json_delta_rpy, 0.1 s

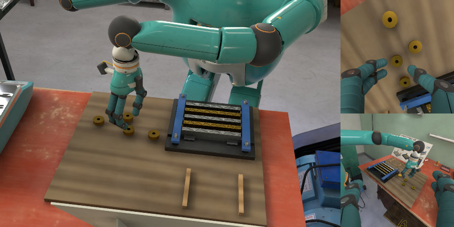R 247 -266 317, 63 71 -32, 78 -58 23, 126, tips 0 -75 146, 12 74 147, -12 74 147. L 535 -102 68, -1 0 -100, -97 23 1, 38, tips 0 28 145, 12 -27 146, -12 -27 147. Base. Camera 1238 272 725, -73 -27 -63, -38 93 3

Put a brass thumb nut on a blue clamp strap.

{"left": {"position": {"x": 0.1, "y": -0.2, "z": -7.1}}}
